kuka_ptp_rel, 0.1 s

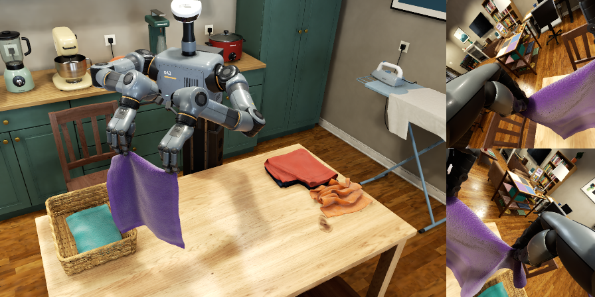R joints 94 25 -67 75 54 -82 69, 695 80 1272, 10 0 -99, 99 1 10, 0, tips 15 37 124, 24 51 125, 6 51 125, -13 48 121. L joints 59 48 -24 89 48 -84 27, 718 255 1269, 11 0 -99, -99 9 -11, 0, tips 14 -39 124, 23 -45 123, 6 -55 127, -13 -48 121. Torso joints 772. Base. Camera 1532 722 1915, -80 -29 -53, -36 93 3

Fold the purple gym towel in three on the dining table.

R: PTP_REL {A1 0.47, A2 -1.93, A3 -0.20, A4 -2.50, A5 0.14, A6 1.32, A7 -1.38}
L: PTP_REL {A1 -1.13, A2 0.89, A3 0.70, A4 0.39, A5 -0.25, A6 0.28, A7 0.11}
L: GRIP(0.3)
